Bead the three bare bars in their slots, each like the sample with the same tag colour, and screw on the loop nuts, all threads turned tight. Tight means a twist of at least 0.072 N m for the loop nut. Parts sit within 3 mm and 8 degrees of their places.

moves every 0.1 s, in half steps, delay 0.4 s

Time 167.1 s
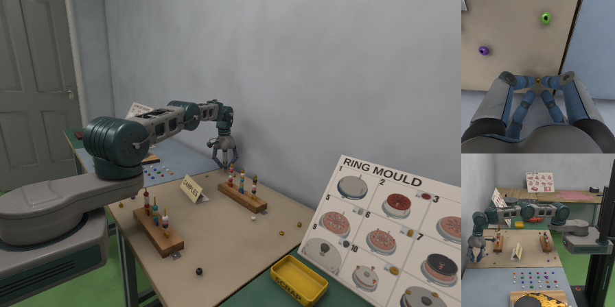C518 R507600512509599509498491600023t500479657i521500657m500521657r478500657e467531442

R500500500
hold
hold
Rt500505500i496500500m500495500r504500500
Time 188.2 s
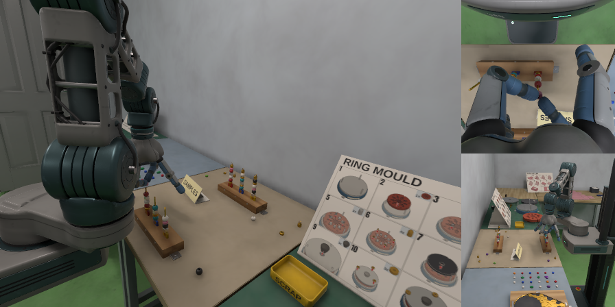C518 R447580401501600500508500600006t500488627i598500656m500513628r391500650e450472343

R500512498
R500516500
R500516502
R500516500
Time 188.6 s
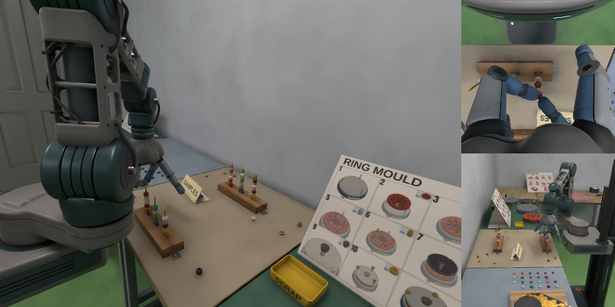C518 R447580401500600500508500600006t500488627i598500656m500513628r391500650e449472343

R500514500
R500508500
hold
hold
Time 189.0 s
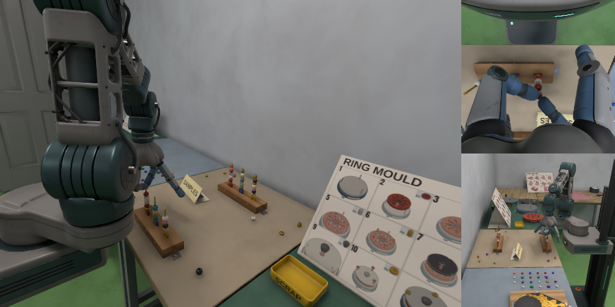C518 R447583401500600500508500600006t500488628i598500656m500513627r391500650e449472346

R500502500t500502499m500496497
Rt500501500m500499499
Rt500499500m500501500
R500496500t500497499m500504500
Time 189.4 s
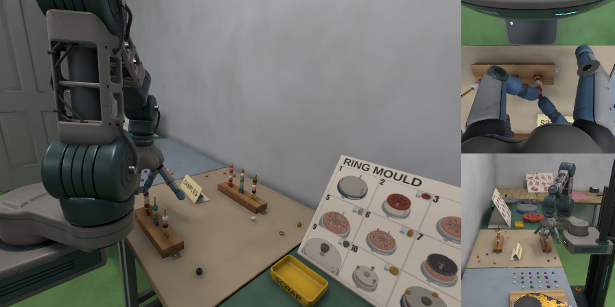C518 R447584401500600500508500600006t500488628i598500656m500513627r391500650e449472346

R500482500t500494499m500506500
R502468504t500492500i513500493m500507500r493500495
R511474521i515500491r489500492
R520490543500502500500i518500488
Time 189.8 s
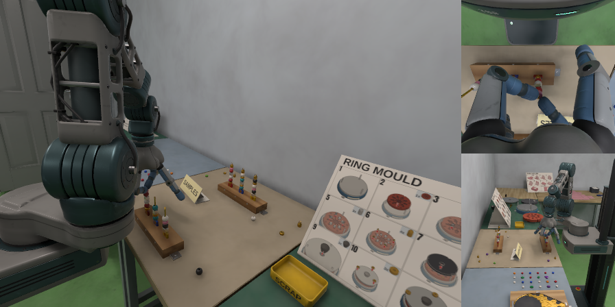C518 R447585401500600500508500600007t500488628i598500656m500513627r391500650e449472347

R527504569498504500500i514500490r491500492
R530508588500504500500i511500492m500501500
R529510597500504498500i508500494r495500496
R525512601500504498500i505500496
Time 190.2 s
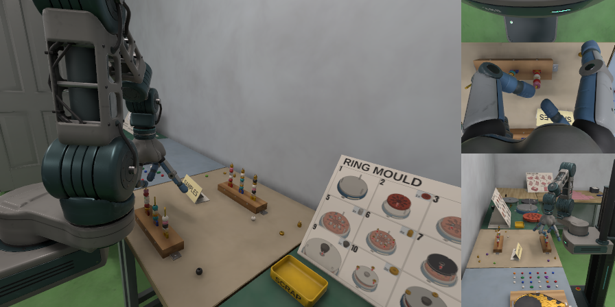C518 R448580404500600500508500600021t500480628i609500650m500520627r384500646e450472345

R521514603502504500500r498500498
R521516605502504500500
R523516603502504498500
R527516601502504498500
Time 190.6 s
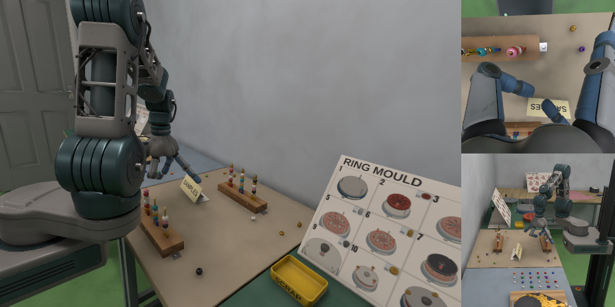C518 R454581423500600499511501599023t500479628i622500640m500521628r377500640e452474362

R535516598502504498500e514540581
R544516596502504498500e516542577
R552518591502504500500e523542573
R558518587502504500500e527546571
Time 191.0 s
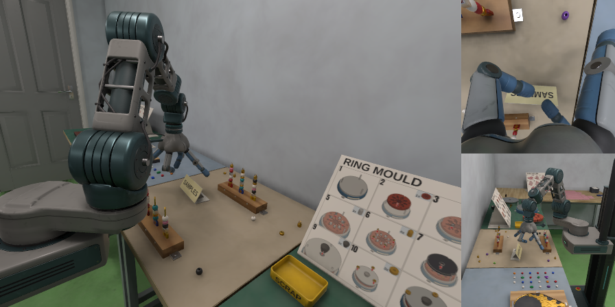C518 R459585445500600499514501599023t500479628i624500639m500521628r376500638e454480382

R566518581502504498500
R573518575502504498500
R575520574502504498500
R577520572502504498500
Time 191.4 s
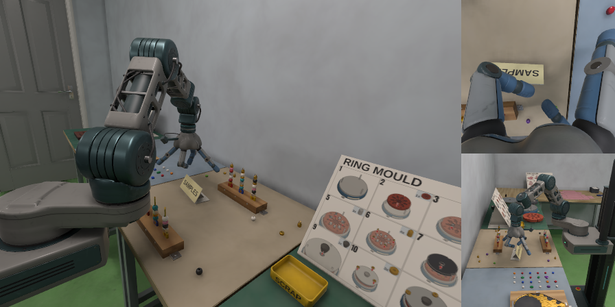C518 R469588465499600499517501599023t500479628i624500638m500521628r376500638e458489400

R577522572502504498500
R575522574502504498500
R567524575502504498500
R559524573502504498500
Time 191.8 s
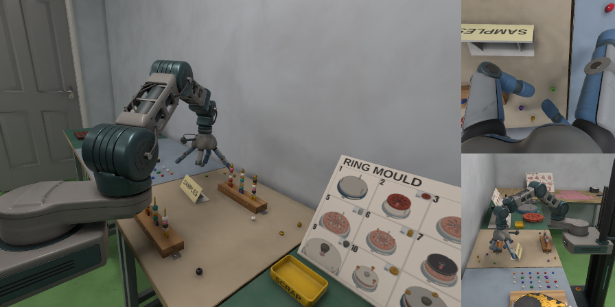C518 R484592481500600499520501598023t500479628i624500638m500521628r376500638e465500415

R543522558502504498500
R526522541502504498500
R513518521
R504514508
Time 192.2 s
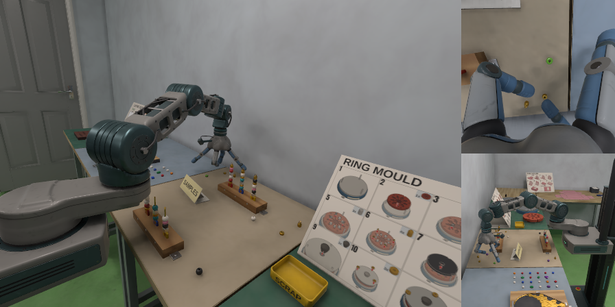C518 R499597496499600499523501597023t500479628i624500638m500521628r376500638e471515430

R502506502
hold
hold
hold
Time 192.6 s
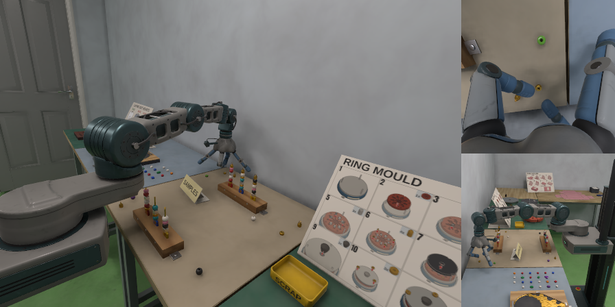C518 R504602503500600499525501597023t500479628i624500638m500521628r376500638e470530440

hold
R504508504502504500500
R508516506502508498500
R508526506502508498500
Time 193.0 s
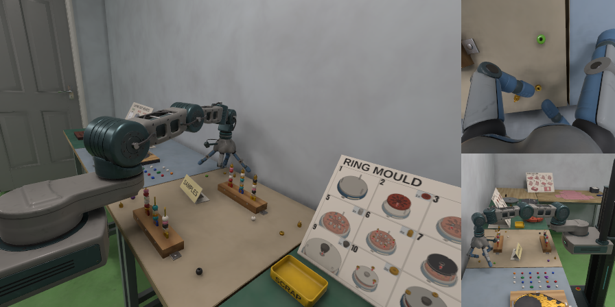C518 R504602504500600500525500597023t500479628i624500638m500521628r376500638e470530441

R506530506502508498500
R506532504502510498500
R504532504502508498500
R502524502502504500500
R502516500
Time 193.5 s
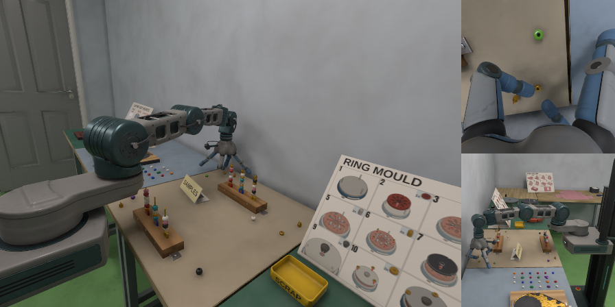C518 R505605505501600501529499596023t500479628i624500638m500521628r376500638e470533441

hold
hold
R500514500i497500503r502500502
hold
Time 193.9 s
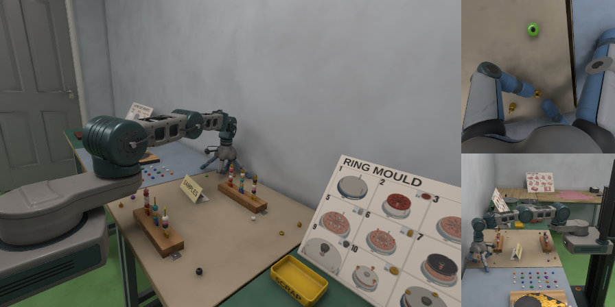C518 R506610505501600503533497594023t500479628i626500636m500521628r375500637e470537442

R500514500i496500504
Rr503500503
Ri495500504r504500503
Ri495500505
R500514500t500505500i496500504m500495500r503500503
Ri496500504r503500503
Rt500505500i496500504m500495500
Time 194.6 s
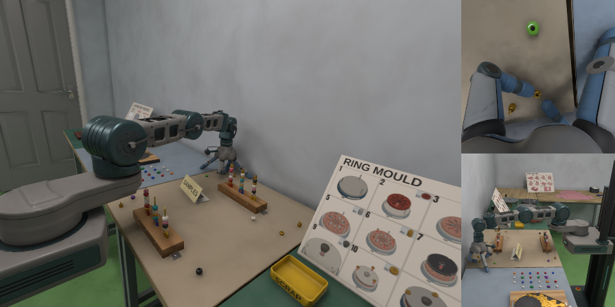C518 R506611505501600503533497594023t500479628i627500635m500521628r374500636e470537442

Rt500505500m500495500r503500503
Rt500505500m500495500
Rt500505500m500495500
Rt500505500m500495500
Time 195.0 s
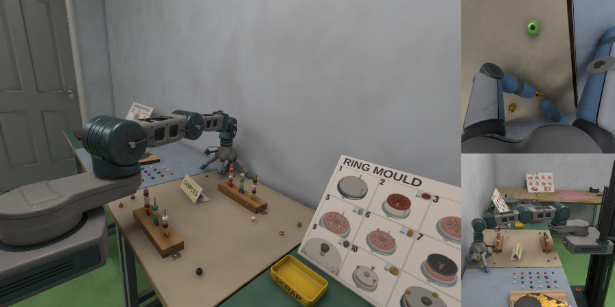C518 R507611506501600503533497594017t500483628i628500635m500518628r373500635e470537442

Rt500501499m500499499
Rt500502497i495500505m500497496r506500506
Ri493500507m500496496
hold
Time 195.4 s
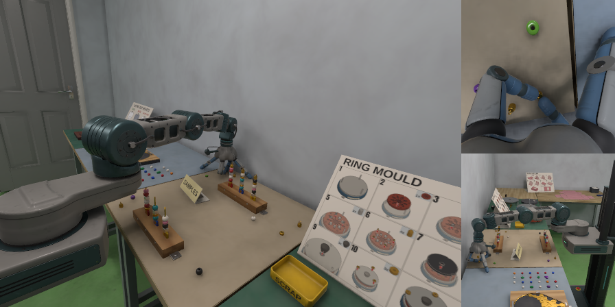C518 R507611506501600503533497594006t500488628i628500635m500513628r373500635e470537442

Rr507500507
Rm500495496
hold
hold
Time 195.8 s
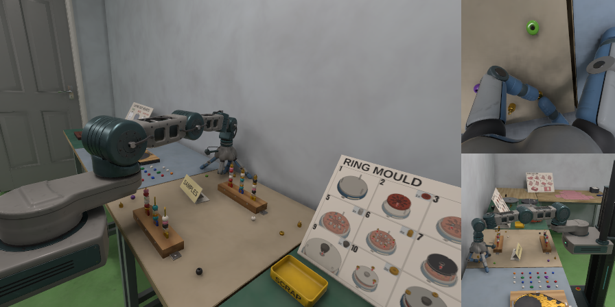C518 R507611506501600503533497594006t500488627i627500635m500513628r373500635e470537442

R498506500
R498498500
R500490500i493500507r507500507
R500482498i493500507r507500507
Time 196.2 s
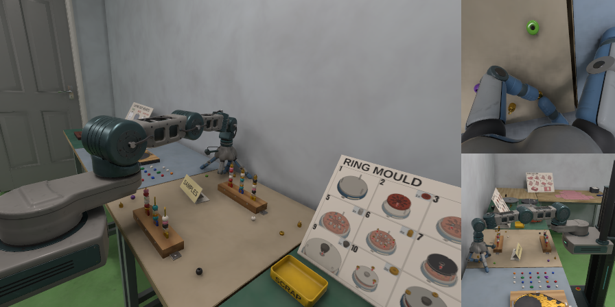C518 R507611506501600503533497594006t500488627i627500635m500513628r373500636e470537442

R500462498i492500506r508500506
R498438494i492500506r508500506e505462488
R495418482500496500500i493500505r507500505
R490410463i493500505r507500505
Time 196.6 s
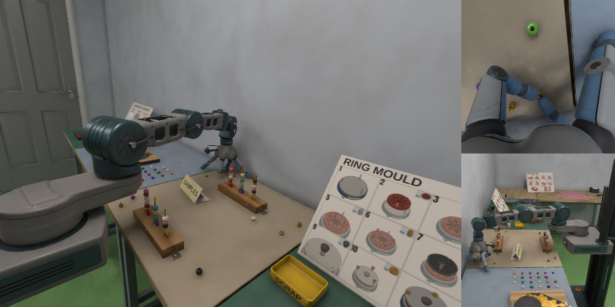C518 R506609506501600503534497594006t500488627i621500641m500513628r380500642e470535442

R485410443500494500500i493500505r507500505
R477418429i493500505r507500505
R474430415498494502500i493500504r507500504
R472438407498494502500i494500503r504500502e496422406
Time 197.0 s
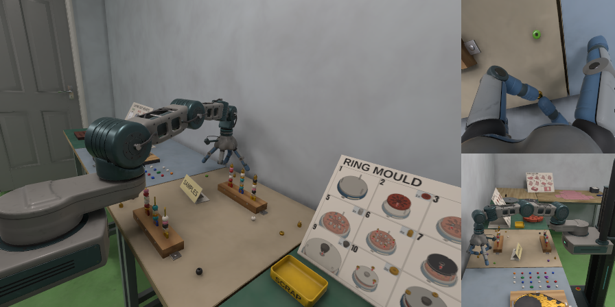C518 R505593502502600503532497595006t500488627i612500647m500513628r388500648e471522436

R471448403498494502500e491426401
R469458396498494502500i495500502r502500501e487432399
R467466396498494502500i495500503r504500502
R469472394498496502500
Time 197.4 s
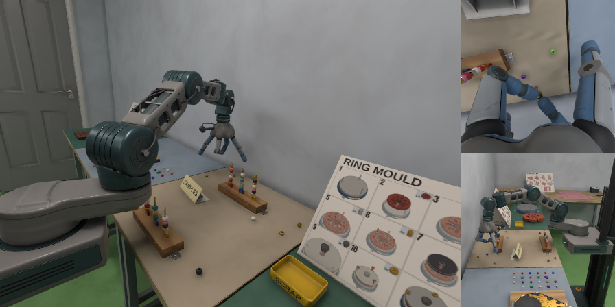C518 R501579488502600503529496596006t500488627i605500652m500513628r395500653e471505423

R469478392498496504500
R467486392498494504500
R467492392498494502500i500500499r502500501
R467496390498494502500
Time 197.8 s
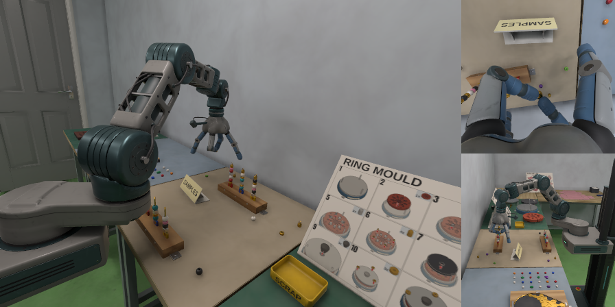C518 R495571466503600503525496597006t500488627i599500655m500513628r399500654e468490401

R467500390498494502500
R467502390498494502500i499500500
R467504392498494502500
R467506392498494502500
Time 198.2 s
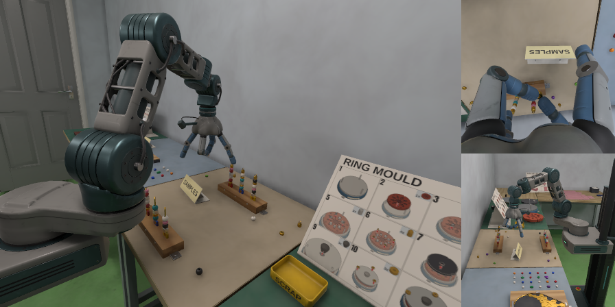C518 R488568443502600503521496598006t500488627i598500656m500513628r401500655e463480380

R467508392498494502500
R467512390
R467514390500496502500
R469518394500494502500
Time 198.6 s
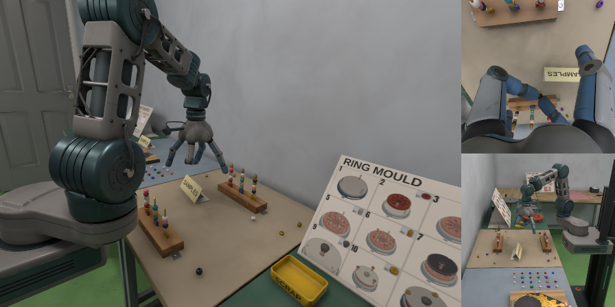C518 R481568420502600503517497598006t500488627i597500655m500513628r401500656e457474359

R469522398498494500500
R470526405498494500500
R478530425498494502500e464500456
R484530449498496502500e473498485
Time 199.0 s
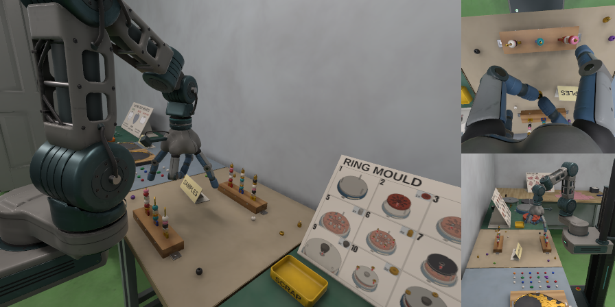C518 R474571397501600504514496599006t500488627i597500655m500513628r401500656e449472338

R491524474498496502500e488498501
R498516494e498500504
Re500500506
R500502500
